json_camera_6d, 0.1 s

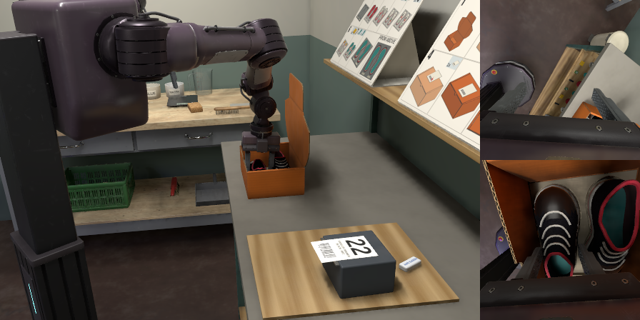R 58 34 1428, -4 93 36, 100 1 9, 60. L -268 -228 1521, 19 86 47, 84 -39 38, 110. Base. Camera 1449, -5 -93 -37
{"right": {"position": [0.058, 0.034, 1.428], "rotation": [-0.084, -0.366, 0.927, 0.996, 0.009, 0.093], "gripper": 0.060}, "left": {"position": [-0.268, -0.228, 1.521], "rotation": [-0.509, -0.324, 0.798, 0.839, -0.393, 0.376], "gripper": 0.110}, "base": [0.000, 0.000, 0.000]}

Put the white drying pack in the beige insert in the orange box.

{"right": {"position": [0.059, 0.027, 1.425], "rotation": [-0.084, -0.366, 0.927, 0.996, 0.008, 0.094], "gripper": 0.067}, "left": {"position": [-0.268, -0.228, 1.521], "rotation": [-0.509, -0.324, 0.797, 0.839, -0.393, 0.376], "gripper": 0.110}, "base": [0.000, 0.000, 0.000]}
